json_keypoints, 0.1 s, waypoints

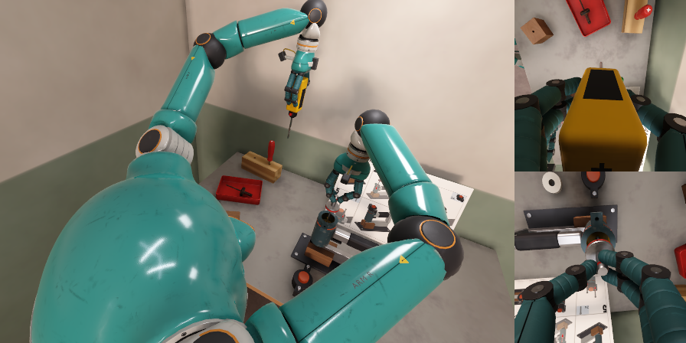R 478 74 282, -4 4 -100, -62 78 6, 1, tips 0 -11 145, 12 6 146, -12 8 147. L 467 360 464, -1 1 -100, 83 55 0, 36, tips 0 28 145, 12 -25 146, -12 -25 147. Base. Camera 26 -300 754, 35 71 -61, 92 -38 8
{"right": {"points": [483.4, 69.2, 401.4, 484.9, 66.2, 281.0, 471.7, 82.7, 282.3], "thumb": [0.0, -11.2, 144.8], "index": [11.5, 6.2, 146.3], "middle": [-11.5, 8.0, 146.8]}, "left": {"points": [467.8, 358.5, 583.5, 490.0, 375.0, 463.5, 443.3, 344.2, 463.6], "thumb": [0.0, 27.7, 144.7], "index": [11.5, -25.3, 146.5], "middle": [-11.5, -25.4, 146.5]}, "base": [0.0, 0.0, 0.000]}

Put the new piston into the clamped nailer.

{"right": {"points": [483.0, 68.6, 397.3, 484.3, 66.1, 276.9, 471.8, 81.7, 278.1], "thumb": [0.0, -5.9, 142.6], "index": [11.5, 3.3, 145.0], "middle": [-11.5, 2.2, 144.4]}, "left": {"points": [465.7, 358.4, 584.4, 483.1, 370.2, 464.5, 449.2, 347.5, 464.3], "thumb": [0.0, 4.2, 136.6], "index": [11.5, -5.4, 139.5], "middle": [-11.5, -6.6, 140.7]}, "base": [0.1, 0.1, 0.000]}
